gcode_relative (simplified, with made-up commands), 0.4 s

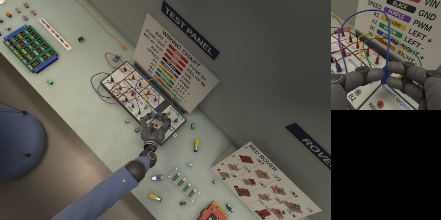R 908 -541 139, 64 62 -46, 75 -64 18, 5, tips 0 -16 159, 15 11 160, -15 12 160. Base. Camera 619 -747 1277, 28 17 -94, 83 -53 15

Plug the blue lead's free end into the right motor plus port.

G91 G1 X7.6 Y-11.8 Z-48.5 A4.5 B2.4 C-2.6 S0.0
